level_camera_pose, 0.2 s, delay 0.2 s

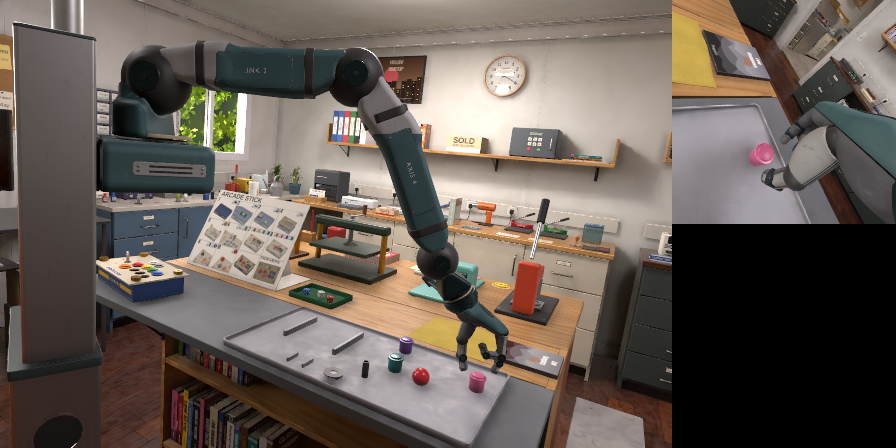R 317 388 808, 0 100 0, 100 0 -1, 29, tips 15 17 125, 15 77 126, 6 44 75. Base. Camera 452, 1 16 99, 100 -9 0
R579597452500600500600500499029t500500500i500500500m500500500 B500500500

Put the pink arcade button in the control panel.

R580602455500600500600500501021t500505500i500494500
